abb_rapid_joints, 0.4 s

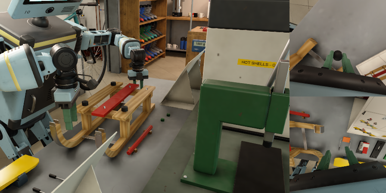R joints 118 59 -83 108 -84 100 26, 469 -310 1049, 1 1 -100, 39 -92 -1, 46. L joints 95 83 -86 122 81 -80 -12, 372 406 893, 1 0 -100, 79 62 0, 27. Torso joints 442. Base. Camera 972 -900 1436, -36 85 -38, 92 40 1
T_ROB_R: MoveAbsJ [117.6,59.0,-82.6,107.6,-83.8,99.6,26.1], vmax, fine, tool0;
T_ROB_R: g_MoveTo 45.7;
T_ROB_L: MoveAbsJ [95.4,82.8,-86.0,122.3,81.0,-79.8,-11.5], vmax, fine, tool0;
T_ROB_L: g_MoveTo 26.6;
Set_torso [441.5];
Set_base [0.0,0.0,0.0];

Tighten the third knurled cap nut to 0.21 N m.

T_ROB_R: MoveAbsJ [116.4,49.9,-82.4,103.1,-85.2,98.7,13.6], vmax, fine, tool0;
T_ROB_L: MoveAbsJ [104.7,74.7,-85.4,110.4,87.2,-87.7,-1.3], vmax, fine, tool0;
T_ROB_L: g_MoveTo 0.0;
Set_base [-0.1,0.0,0.0];
